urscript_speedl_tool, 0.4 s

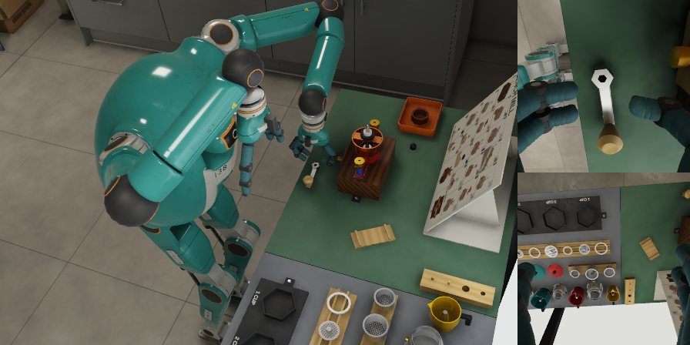R -106 880 795, 1 100 0, 40 0 92, 126, tips 0 -75 146, 12 74 147, -12 74 147. L 1 1309 1166, -2 100 2, 87 3 -49, 42, tips 0 30 129, 12 -29 130, -12 -29 130. Base. Camera 1352, -9 75 65, 99 12 0

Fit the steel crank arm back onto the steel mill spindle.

speedl(in_tool([0.000, 0.000, 0.000, 0.00, 0.00, 0.00]), a=5) # right
rq_move(0) # right
set_thumb([0.000, 0.000, 0.000]) # right
set_index([0.000, 0.000, 0.000]) # right
set_middle([0.000, 0.000, 0.000]) # right
speedl(in_tool([0.000, 0.001, 0.043, 0.00, 0.00, 0.00]), a=5) # left
rq_move(193) # left
set_thumb([0.000, -0.019, 0.000]) # left
set_index([0.000, 0.013, 0.000]) # left
set_middle([0.000, 0.013, 0.000]) # left
set_base([0.000, 0.000, 0.000])
